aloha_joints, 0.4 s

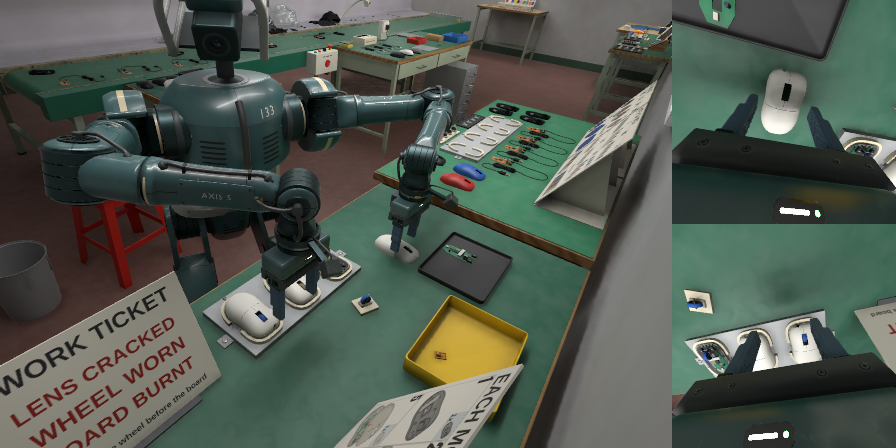R joints 105 14 -100 81 106 -87 41, 489 -23 104, -1 -1 -100, 41 -91 1, 70. L joints 110 75 -113 125 -88 85 -107, 357 313 43, 0 0 -100, 41 -91 0, 70. Torso joints 257. Base. Camera 931 -212 601, -71 41 -57, 46 89 7
[1.926, 1.314, -1.967, 2.180, -1.530, 1.475, -1.874, 0.64, 1.833, 0.242, -1.750, 1.406, 1.843, -1.514, 0.713, 0.64, 0.257, 0.000, 0.000, 0.000]

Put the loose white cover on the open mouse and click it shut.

[1.964, 1.296, -2.088, 2.175, -1.564, 1.397, -1.868, 0.64, 1.838, 0.241, -1.746, 1.403, 1.848, -1.521, 0.712, 0.64, 0.253, 0.000, 0.000, 0.000]
